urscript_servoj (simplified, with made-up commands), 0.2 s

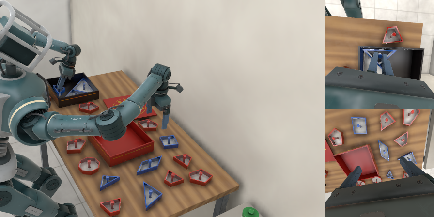R joints 118 51 -101 80 -75 104 -151, 499 -334 241, 0 1 -100, 0 -100 -1, 110. L joints 107 69 -108 120 -71 102 -139, 306 307 92, -36 7 -93, 18 98 0, 13. Torso joints 300. Base. Camera -200 -1360 1103, 48 68 -55, 85 -52 9
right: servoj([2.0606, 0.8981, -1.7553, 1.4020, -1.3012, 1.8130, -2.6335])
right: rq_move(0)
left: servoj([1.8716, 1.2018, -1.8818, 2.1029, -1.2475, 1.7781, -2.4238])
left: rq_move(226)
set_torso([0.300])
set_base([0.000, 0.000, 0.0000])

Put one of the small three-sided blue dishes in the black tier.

left: servoj([1.8210, 1.1980, -1.8996, 2.0997, -1.2968, 1.7300, -2.4324])
left: rq_move(255)
